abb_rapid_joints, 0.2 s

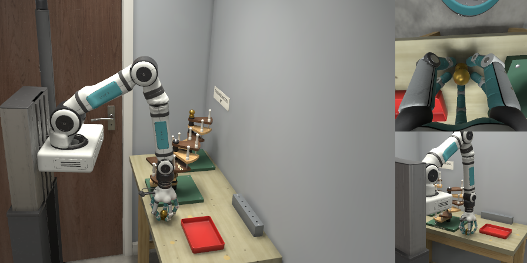R joints 0 49 123 1 8 -47, 449 -2 2, 0 0 -100, 70 71 0, 42, tips 0 -29 147, 28 -9 147, 17 24 146, -17 24 147, -28 -9 146. Torso joints 799. Base. Camera 409 -1472 1017, 10 92 -38, 99 -8 7
MoveAbsJ [0.5,49.1,122.9,1.1,7.8,-46.9], vmax, fine, tool0;
g_MoveTo 42.4;
Set_thumb [0.0,-29.1,146.6];
Set_index [28.0,-8.8,146.7];
Set_middle [17.2,23.8,146.3];
Set_ring [-17.0,23.7,146.6];
Set_little [-27.8,-8.6,146.2];
Set_torso [798.6];
Set_base [0.0,0.0,0.0];

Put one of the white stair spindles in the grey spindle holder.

MoveAbsJ [0.4,45.6,124.6,0.9,9.5,-46.7], vmax, fine, tool0;
g_MoveTo 42.2;
Set_thumb [0.0,-29.4,146.9];
Set_index [27.8,-8.8,146.7];
Set_middle [17.1,23.7,146.3];
Set_ring [-16.8,23.9,146.0];
Set_little [-28.8,-8.8,145.5];
Set_base [0.0,0.1,0.0];
